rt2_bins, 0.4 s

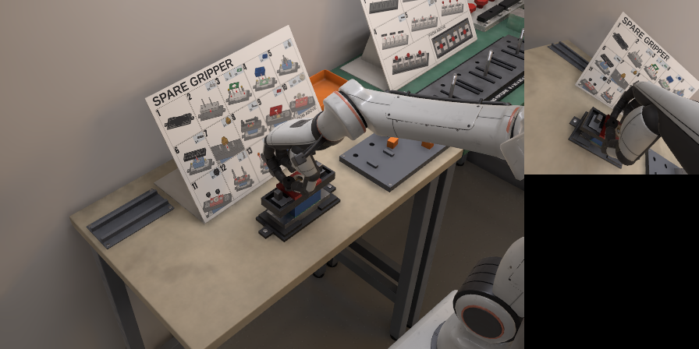R 504 87 93, 1 0 -100, 100 2 1, 8, tips 24 45 154, 26 86 157, 9 63 99, -14 59 88, -30 58 79. Base. Camera -169 690 942, 58 -46 -67, -65 -76 -4

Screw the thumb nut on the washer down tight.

0 128 128 128 128 128 128 225 122 118 130 132 137 130 128 128 128 128 128 128 128 128 128 128 128 128
